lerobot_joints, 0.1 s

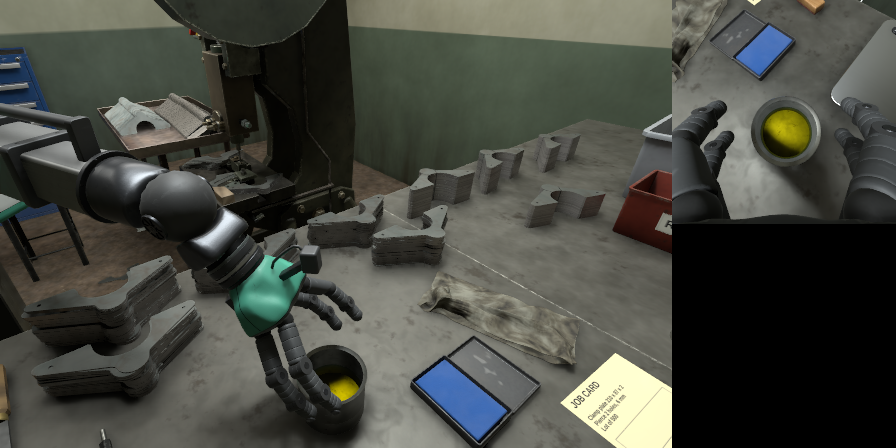R joints 19 99 99 12 -51 71, 850 -239 851, 65 -5 -76, -9 -100 0, 115, tips 18 -65 146, 18 65 147, -18 65 147, -18 -65 147. Torso joints 708. Camera 899 -538 1220, -12 85 -52, 99 14 -1
{"j1.pos": 19.4, "j2.pos": 99.4, "j3.pos": 99.4, "j4.pos": 12.1, "j5.pos": -51.1, "j6.pos": 71.4, "grip.pos": 91, "thumb_x.pos": 18.4, "thumb_y.pos": -65.4, "thumb_z.pos": 146.4, "index_x.pos": 18.4, "index_y.pos": 65.2, "index_z.pos": 146.6, "middle_x.pos": -18.4, "middle_y.pos": 64.8, "middle_z.pos": 146.9, "ring_x.pos": -18.4, "ring_y.pos": -65.2, "ring_z.pos": 146.6, "t1.pos": 707.9}

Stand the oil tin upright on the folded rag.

{"j1.pos": 19.3, "j2.pos": 101.5, "j3.pos": 101.5, "j4.pos": 11.4, "j5.pos": -52.3, "j6.pos": 71.9, "grip.pos": 91, "thumb_x.pos": 18.4, "thumb_y.pos": -65.3, "thumb_z.pos": 146.4, "index_x.pos": 18.4, "index_y.pos": 65.2, "index_z.pos": 147.2, "middle_x.pos": -18.4, "middle_y.pos": 65.2, "middle_z.pos": 146.9, "ring_x.pos": -18.4, "ring_y.pos": -64.5, "ring_z.pos": 146.9, "t1.pos": 707.9}
